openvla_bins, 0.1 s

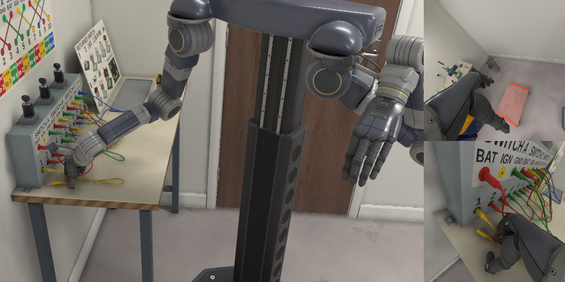R -474 135 1478, -31 87 37, -39 -48 79, 38, tips 15 11 110, 15 85 110, 6 43 75, -10 40 66, -22 39 59. L 297 45 909, -5 86 50, 58 -39 72, 96, tips 15 12 123, 21 -106 124, 4 -106 125, -13 -107 122, -28 -104 102. Base. Camera 885, 5 -86 -50

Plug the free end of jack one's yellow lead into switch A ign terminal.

130 126 128 128 128 128 96 128 128 128 128 126 128 128 128 128 128 128 128 128 128 128 128 128 128 128 128 128 255 128 128 128 128 128 128 128 128 128 128 128 128 128 128 128 128 128 128
